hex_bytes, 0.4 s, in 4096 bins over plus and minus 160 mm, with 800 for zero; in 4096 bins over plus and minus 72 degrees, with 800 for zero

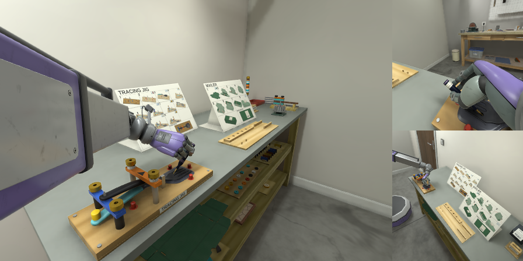R -29 272 585, 44 72 53, 85 -13 -52, 11, tips 15 32 122, 23 60 122, 5 57 122, -8 28 64, -17 31 56. Base. Camera 358, 0 32 95, 100 1 0

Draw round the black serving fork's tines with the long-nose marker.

80980D818800800800FEB8008008007FB7EB7F4800800800800800800800800800800800800
